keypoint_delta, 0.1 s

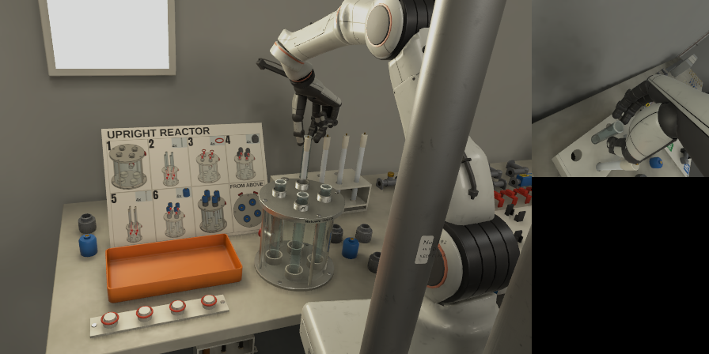R 151 421 1197, 0 100 0, 70 0 72, 37, tips 21 37 176, 34 96 178, 9 96 178, -14 57 93, -30 56 85. Base. Camera 642, 3 42 91, 100 -7 0

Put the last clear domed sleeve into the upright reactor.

R501499500502501503496501496t500502500i500498500m500497500r500500499l500500500 B500500500
